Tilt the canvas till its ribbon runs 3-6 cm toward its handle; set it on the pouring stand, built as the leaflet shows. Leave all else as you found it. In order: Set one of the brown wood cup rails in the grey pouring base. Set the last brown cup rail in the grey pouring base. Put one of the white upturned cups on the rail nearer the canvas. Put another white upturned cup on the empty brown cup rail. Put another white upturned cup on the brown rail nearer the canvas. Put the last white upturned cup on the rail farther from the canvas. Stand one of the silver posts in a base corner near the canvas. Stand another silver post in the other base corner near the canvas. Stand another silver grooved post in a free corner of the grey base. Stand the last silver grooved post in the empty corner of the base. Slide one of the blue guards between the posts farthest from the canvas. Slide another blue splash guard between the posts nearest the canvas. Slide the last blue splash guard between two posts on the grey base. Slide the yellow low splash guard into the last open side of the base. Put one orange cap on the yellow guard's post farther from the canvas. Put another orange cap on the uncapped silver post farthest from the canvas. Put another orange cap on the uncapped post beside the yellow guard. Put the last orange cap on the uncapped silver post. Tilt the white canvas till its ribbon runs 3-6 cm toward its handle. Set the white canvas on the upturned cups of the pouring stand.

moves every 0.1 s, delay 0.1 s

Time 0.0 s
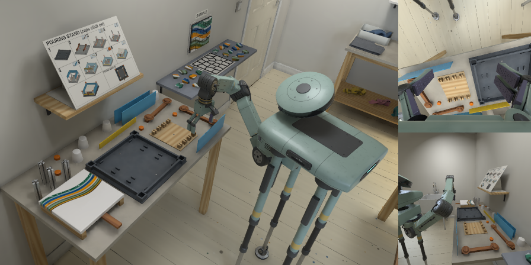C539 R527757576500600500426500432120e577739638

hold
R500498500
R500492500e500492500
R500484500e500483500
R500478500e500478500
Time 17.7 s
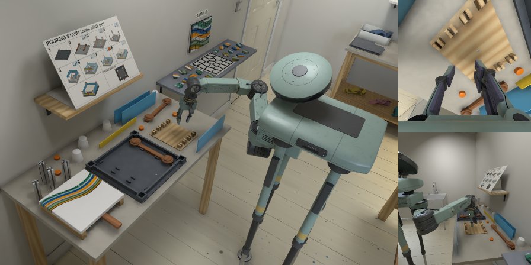C539 R506796639486599508405489472042e604744651

B524536501
B526539501
B527540500
B527540500
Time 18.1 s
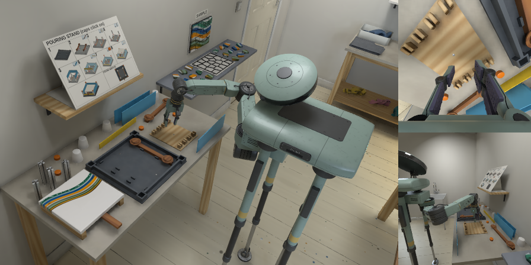C539 R487796631486599508405489472042e587744643

B527540500
B527540501
B525538501
B523534500
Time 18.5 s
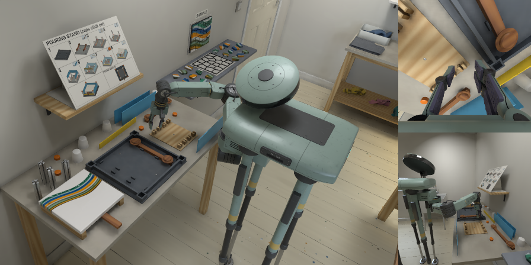C539 R468797623487599508405489472042e567744635

B520531500
B517525500
B514520500
B510515500
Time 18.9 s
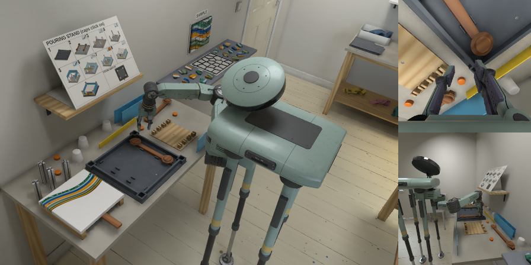C539 R454796617487599508405489472042e552744628

B506509500
hold
hold
hold
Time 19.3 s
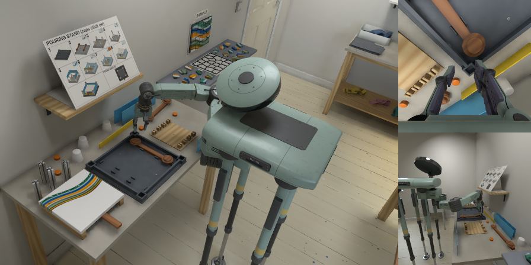C539 R450796615487599508405489472042e547744626

hold
hold
hold
R503500506500501500500
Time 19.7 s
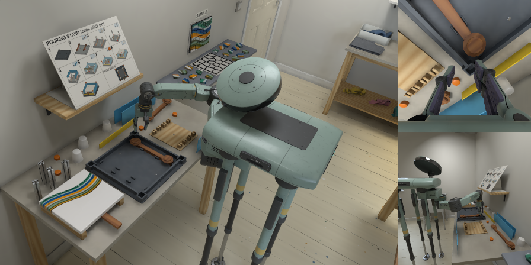C539 R451796615486599508405489472042e547744626

R507501513499503500500
R512503523498507501500
R516504533498510501500
R518504541498512500500
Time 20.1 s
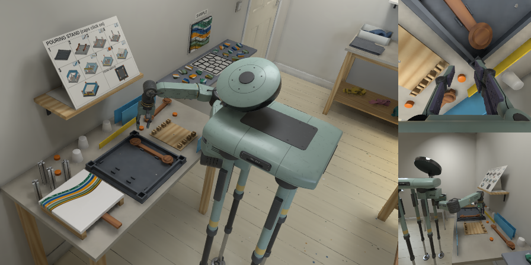C539 R454797623486599507403488479042e551746626

R518504547497514499500
R517505549497514499500
R515505550497514498500
R513505552497515498500
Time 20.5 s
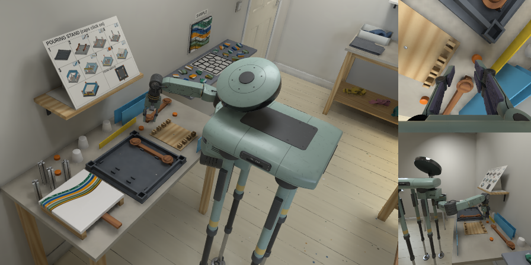C539 R461799644489599505401489500042e557748626

R511505550498515498500
R511505552498515497500
R509504551498514496500
R508504549499514496500
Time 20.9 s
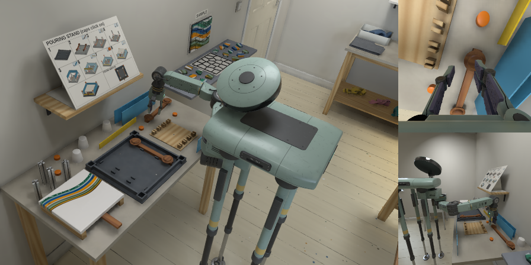C539 R466801667494600501403494523042e552750627

R507505546499513497500
R506507539500511497500
R504510529500509497500
R501511518
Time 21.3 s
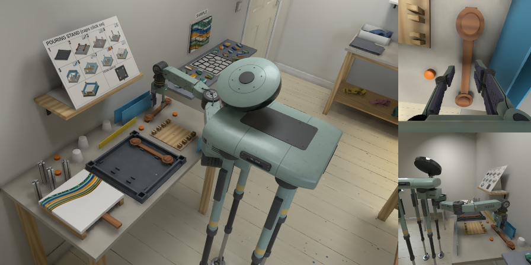C539 R469804685499600500408499540042e540752628

R500510508501502499500
R499506502
hold
R499500500
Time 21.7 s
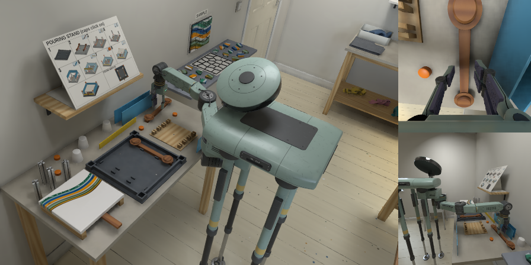C539 R469808688500600500410500544042e536754628

hold
R500501500
R500504500
R500508500
R500513501
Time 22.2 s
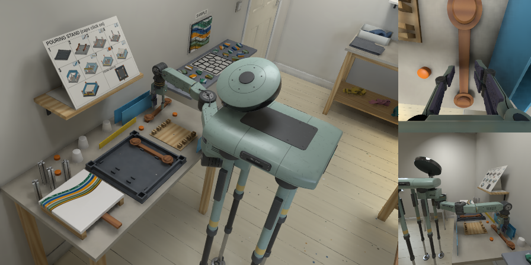C539 R469808688500600500410500543042e536754628

R501516501
R501513500
R500509500
hold
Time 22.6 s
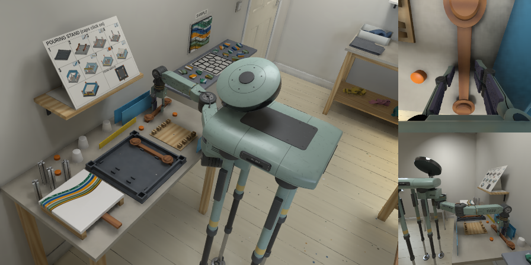C539 R469814689500600500410500543042e536757629

hold
R500500500500501500473
hold
hold
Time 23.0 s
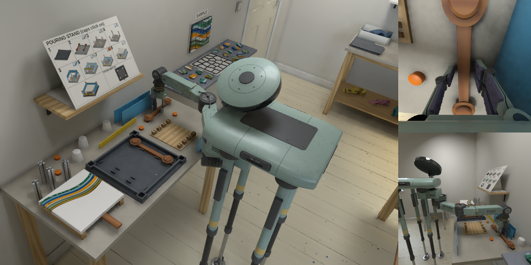C539 R469815689500600500410500544042e536758629

hold
hold
hold
hold
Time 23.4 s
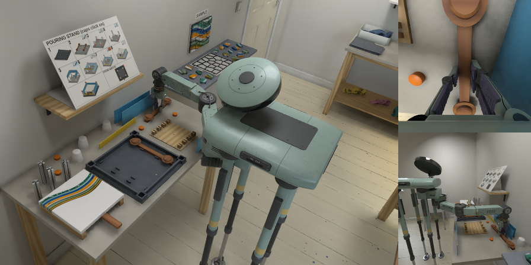C539 R469815689500600500410500544024e536758629

hold
hold
hold
R500493500
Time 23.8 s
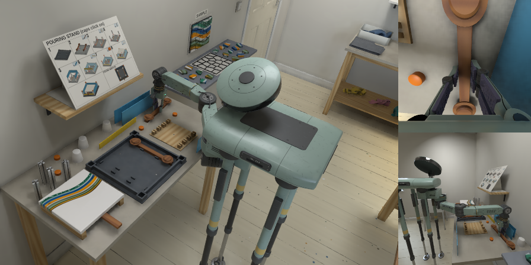C539 R469815689500600500410500544023e536758629

R500486499500499500500
R500481493500498501500
R499479486500496501500
R498480473500493501500
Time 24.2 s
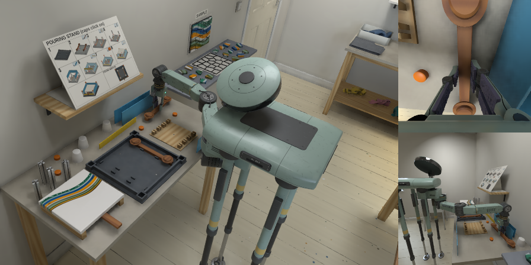C539 R469811687500600500410500543023e537755629

R496483460499489501500
R496487453499487501500
R496491449499486502500
R495494446499485502500
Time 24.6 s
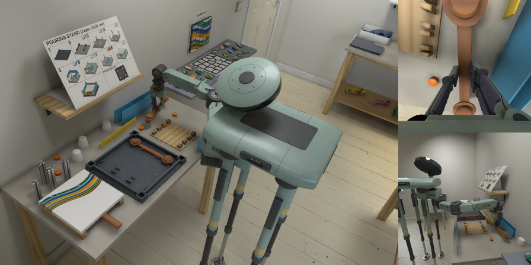C539 R468803672498600501404498529023e548751628

R494494447499485501500
R492496447499485501500
R491497447500485501500
R491497446500485500500
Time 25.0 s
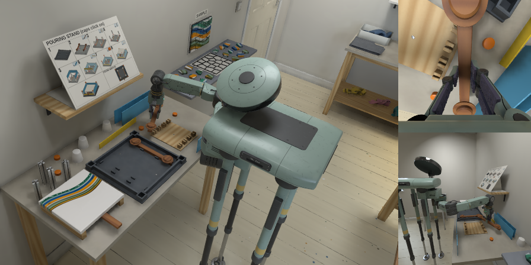C539 R466801649496600500400496507023e556749627

R490497447500485500500
R488498447500485500500
R487498447500485500500
R487498448500485500500
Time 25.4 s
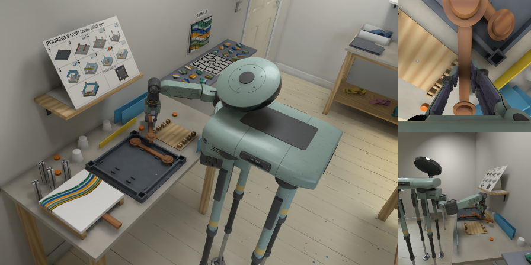C539 R462800625495600501401495484023e555747626

R486498448500485500500
R486498449500485499500
R486499449501485499500
R485499449501485500500
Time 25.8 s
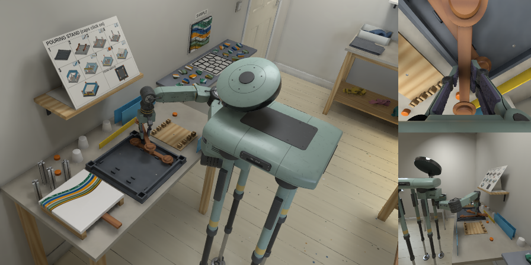C539 R456799600496600501409497460023e543744626

R484499449500485500500
R484499449500485499500
R484500449500485499500
R483502450500485499500
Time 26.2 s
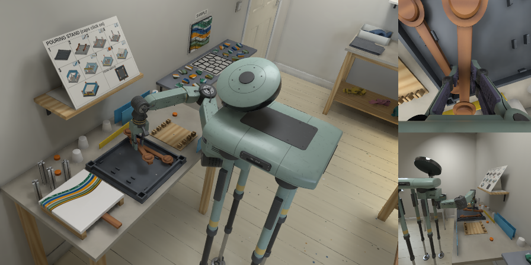C539 R451799580497600501419498442023e530743625

R482503450499485499500
R481505452499485499500
R482508455500486499500
R486510462500488499500
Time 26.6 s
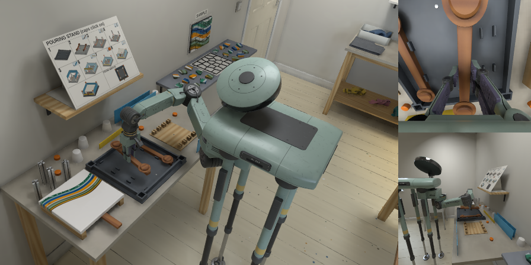C539 R444800558499600501434500425023e510742619

R489511471499491500500
R493512483499495500500
R496510492
R499506497500499500500
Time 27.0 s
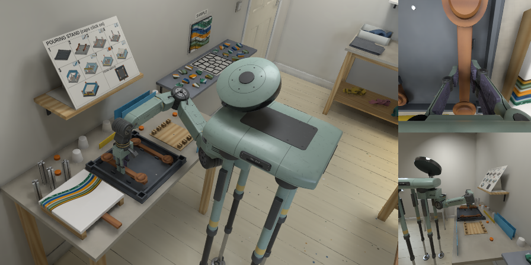C539 R439805544500600501445501416023e497744613

hold
hold
hold
R499503500
R499507500
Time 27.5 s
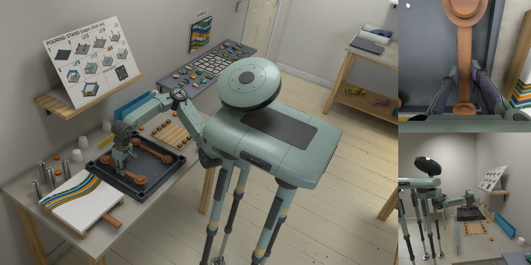C539 R439807544500600501446501416023e496745613

R500508501
R500507501
R500506500
R500506499
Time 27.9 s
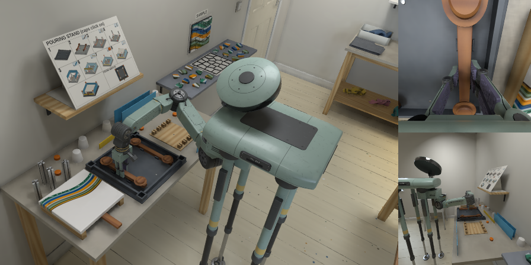C539 R439810544500600501446501416023e496746613

R500507500
R500507500
hold
R500501500
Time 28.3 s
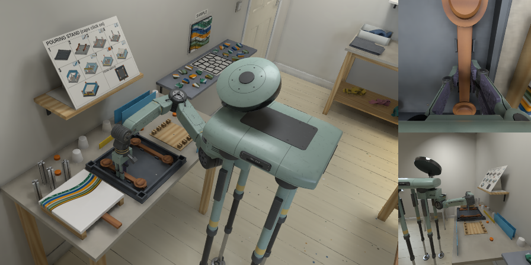C539 R438813544500600501446501416023e496748613

hold
hold
R500501500500500500519
hold
hold
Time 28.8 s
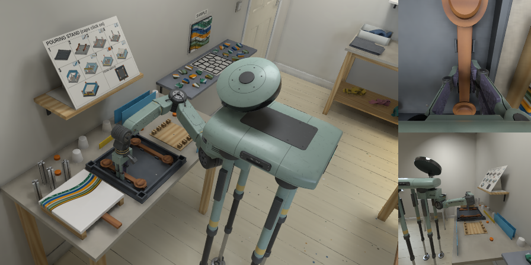C539 R438813544500600500446500416025e496748613

hold
hold
hold
R500496500
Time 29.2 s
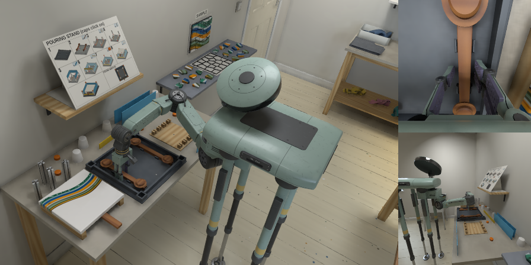C539 R438814544500600501446500416042e496748613

R500491500
R500484500
R500478501
R496476502501500502522
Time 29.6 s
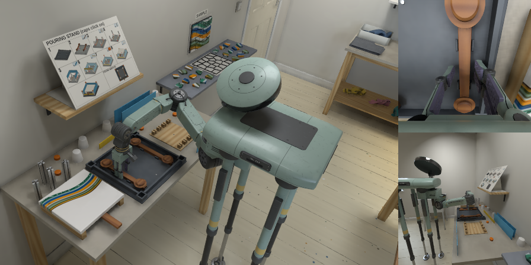C539 R438808544500600501446500416043e496746613

R488480505502500504500
R478485509504500507500
R467491513507500510500
R460495516509500513500
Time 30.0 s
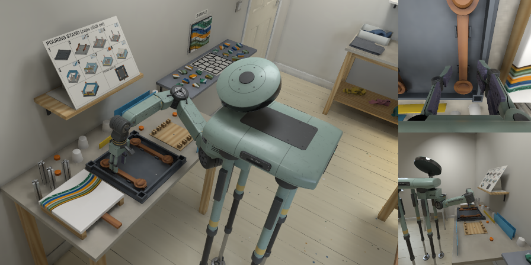C539 R432800547492600505446500416058e496741612

R455497517510500515500
R454498517510500515500
R453498517510500516500
R453498516510500516500e486510494
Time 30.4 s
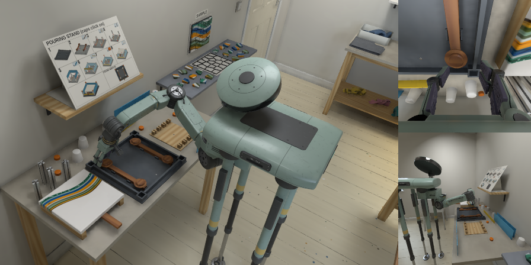C539 R412799553471594518446500416064e492738608

R452498517511500516500e484515494
R454498518510500515500e487508493
R457497520510500515500e490503493
R463500520509500513500
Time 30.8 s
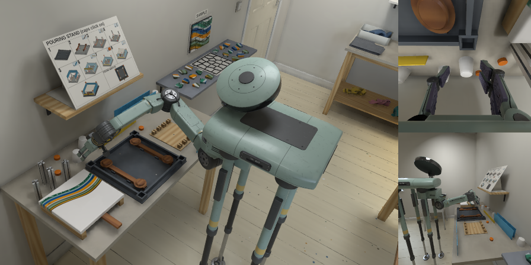C539 R391798561451581531445500416064e486742604

R471505516507500510500
R480509512505500507500
R489511506503500504500
R496509503501500502500
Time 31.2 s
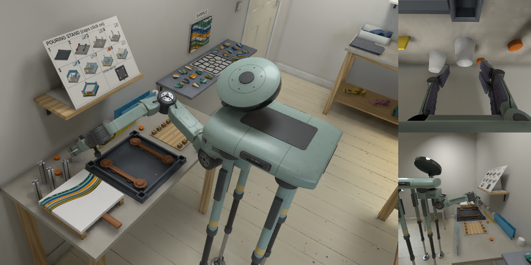C539 R380800567442571539445500416064e483744602

hold
hold
hold
R501505500
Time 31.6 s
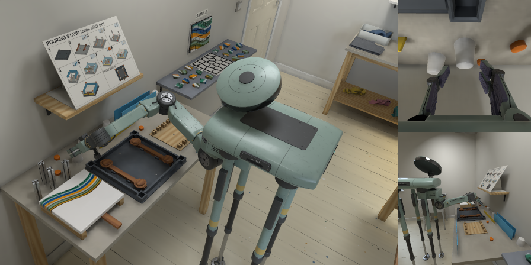C539 R379802567441571539445500416065e483745602

R501509499
R500513499
R500515499
R500514500
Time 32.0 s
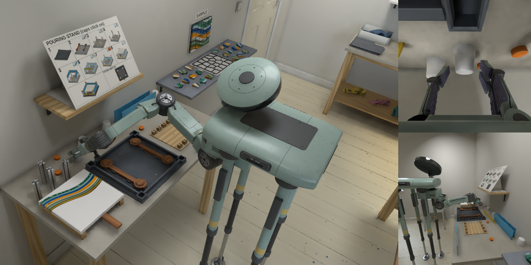C539 R380806567441571539445500416064e482747602

R500509500
R500504500
R500501500
R500500500500500500477
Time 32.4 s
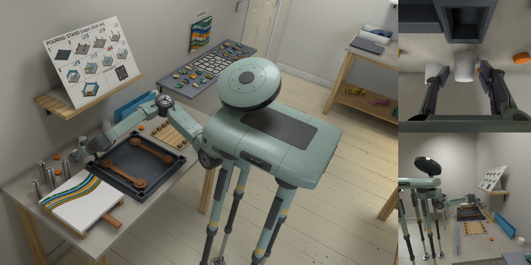C539 R380809567441571539445500416065e481749602

hold
hold
hold
hold
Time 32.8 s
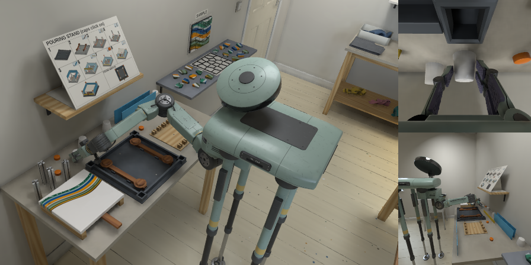C539 R380810567441571539445500416045e481749602

R500500500500500500495
hold
hold
R500494500
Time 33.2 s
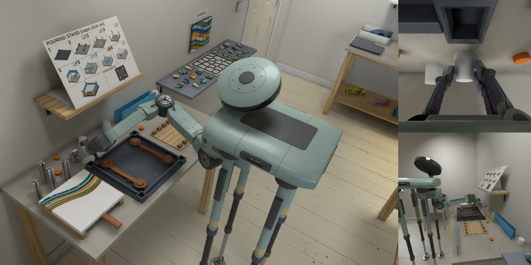C539 R380810567441571539445500416042e481749602

R501486500
R505479499
R511476498
R523477496
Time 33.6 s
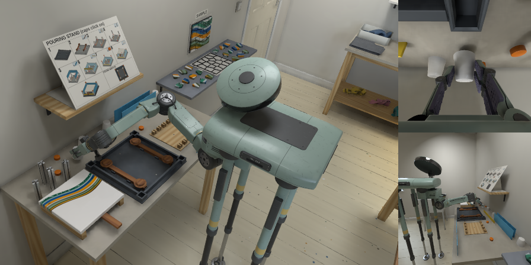C539 R381803566441571539445500416042e483746603

R535481492e519486510
R543485489e521491513
R547489487e519502515
R547491487e516505513
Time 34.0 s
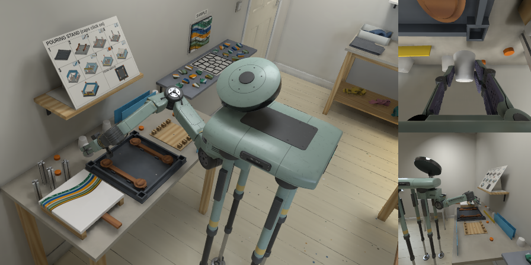C539 R400794562440570538446500416042e492740609

R543493487e514499509
R535497489e510495504
R527501492e507497503
R516506495
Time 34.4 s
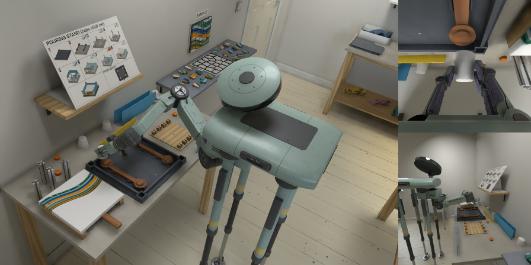C539 R415792558440570539446500416042e497740611

R507510497
R503508499
hold
R500500500
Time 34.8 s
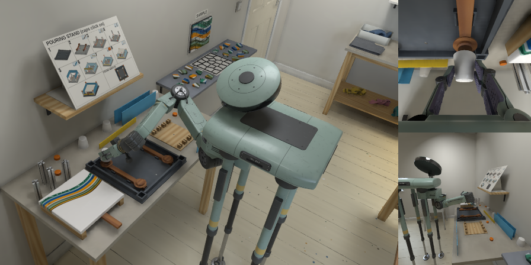C539 R418795557441571539445500416042e497740612

hold
hold
R500504499500500499500
R500509499500500498500
R500510499500500498500
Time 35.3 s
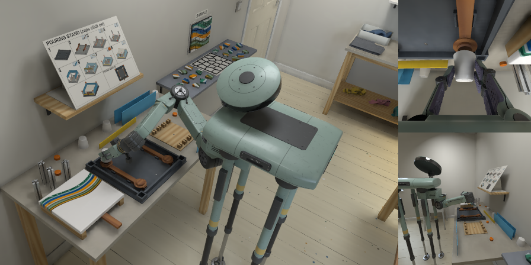C539 R418796557441571539445501416042e497741612

R500509499500500498500
R500507500
R500507500
R501507500
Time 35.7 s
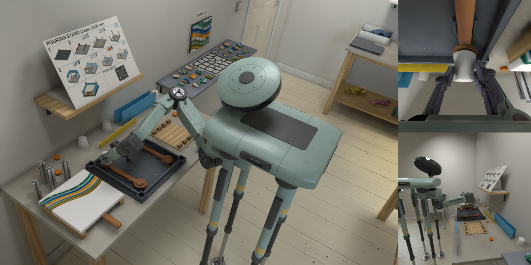C539 R418800557443572539445502416042e496742611

R501507500
R500504500
hold
hold
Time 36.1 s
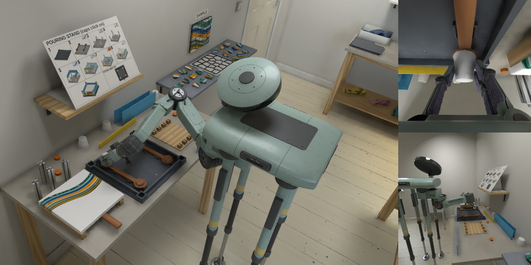C539 R418802557443572539445502416042e495743612

R500501500500500500521
hold
hold
hold
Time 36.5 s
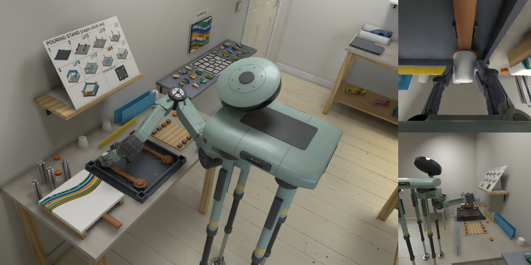C539 R418802557443572539445502416054e495743612

hold
hold
R500496500
R500490500
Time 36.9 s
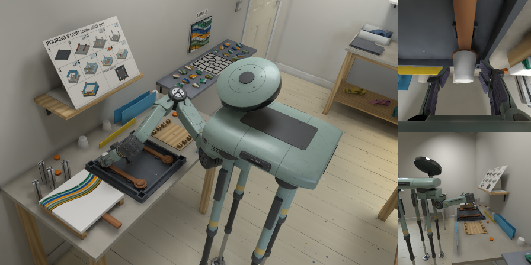C539 R418802557443572539445502416064e495743612

R500483500
R499476501
R497473504500501500500
R493474508499502500500e506494501
